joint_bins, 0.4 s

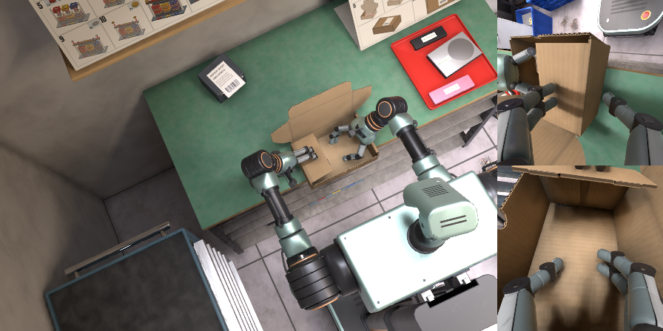R joints 5 -6 86 37 -90 -7, 448 -37 843, 1 68 -73, 99 10 11, 49, tips 0 -34 145, 12 33 147, -12 32 147. L joints 6 -1 100 34 -102 -80, 447 99 898, 2 -57 -82, -2 82 -57, 68, tips 0 43 146, 12 -44 147, -12 -42 146. Torso joints 801. Base. Camera -18 260 2571, 30 0 -95, -41 -90 -13

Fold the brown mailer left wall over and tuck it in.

128 128 128 128 128 128 109 128 128 128 128 128 128 128 128 128 126 117 114 97 139 116 137 128 128 128 128 129 128 128 128 128 128 128 128 128
